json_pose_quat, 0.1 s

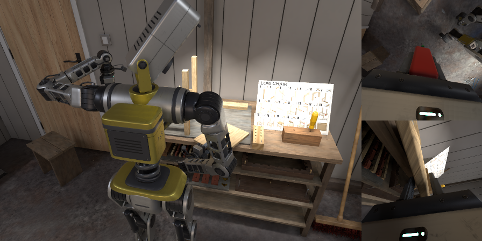R 406 -184 781, 87 -50 0, 0 0 100, 38. L 357 339 1076, 0 0 -100, -87 -50 0, 42. Base. Camera -647 -332 1620, 81 24 -53, 26 -96 -4
{"right": {"position": [0.406, -0.184, 0.781], "rotation": [0.613, 0.611, 0.355, 0.355], "gripper": 0.038}, "left": {"position": [0.357, 0.339, 1.076], "rotation": [0.002, 0.866, -0.500, 0.000], "gripper": 0.042}, "base": [0.000, 0.000, 0.000]}

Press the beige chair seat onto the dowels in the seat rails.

{"right": {"position": [0.411, -0.186, 0.782]}, "left": {"position": [0.357, 0.339, 1.077], "gripper": 0.032}}
